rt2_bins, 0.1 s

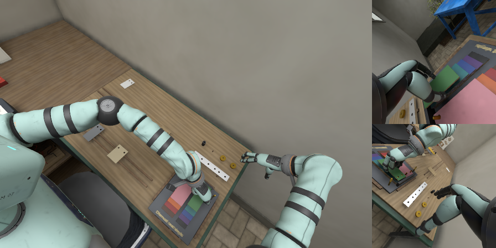R 554 -383 1025, 0 0 -100, 0 100 0, 81, tips 13 -10 103, 18 89 104, 3 90 105. L 374 -290 910, 1 -2 -100, 1 100 -2, 26, tips 13 -13 104, 12 -64 105, 6 -38 53. Base. Camera 220 -240 1599, 47 24 -85, 61 -79 11

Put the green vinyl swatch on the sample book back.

0 128 128 128 128 128 128 0 128 128 128 128 128 128 128 128 128 128 128 127 128 128 128 223 128 128 128 128 128 128 128 128 128 128 128 128
